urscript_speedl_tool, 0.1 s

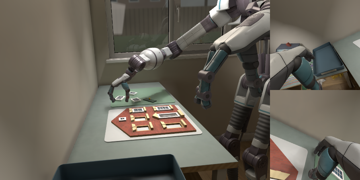R -112 357 1102, 0 100 0, -99 0 12, 65, tips 21 15 153, 30 100 155, 6 101 154. L 199 119 375, -2 100 0, 95 2 30, 119, tips 21 13 152, 30 -130 154, 6 -130 154. Base. Camera 418, -1 26 96, 100 5 0

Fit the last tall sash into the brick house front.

speedl(in_tool([-0.214, 0.061, 0.003, -0.01, 0.01, 0.21]), a=5) # right
rq_move(115) # right
set_thumb([0.000, 0.000, 0.000]) # right
set_index([0.000, 0.000, 0.000]) # right
set_middle([0.000, 0.000, 0.000]) # right
speedl(in_tool([0.000, 0.000, 0.000, 0.00, 0.00, 0.00]), a=5) # left
rq_move(0) # left
set_thumb([0.000, 0.000, 0.000]) # left
set_index([0.000, 0.000, 0.000]) # left
set_middle([0.000, 0.000, 0.000]) # left
set_base([0.000, 0.000, 0.00])
